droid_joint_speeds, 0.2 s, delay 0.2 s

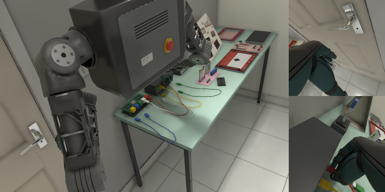R joints -12 34 -7 77 -9 -61 105, 356 -557 54, 9 -1 -100, 11 -99 2, 7, tips 15 35 124, 24 58 125, 6 56 125, -10 43 56. L joints -30 21 -31 134 -36 -97 87, 262 215 237, 0 0 -100, -58 -82 1, 96, tips 15 12 123, 21 -106 124, 4 -106 125, -13 -107 122. Torso joints 624. Base. Camera -534 493 949, 60 -56 -58, -74 -65 -14

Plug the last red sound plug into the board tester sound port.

[0.12, -0.06, 0.00, -0.07, -0.04, -0.04, 0.03, 1.00, 0.002, 0.015, -0.010, -0.002, -0.011, -0.007, 0.000, -0.007, -0.005, 0.000, 0.000, 0.000, 0.01, 0.00, 0.01, 0.00, 0.01, 0.00, -0.01, 0.00, 0.000, 0.000, 0.000, 0.000, 0.000, 0.000, 0.000, 0.000, 0.000, 0.000, 0.000, 0.000, 0.000, 0.000, 0.000, 0.00]
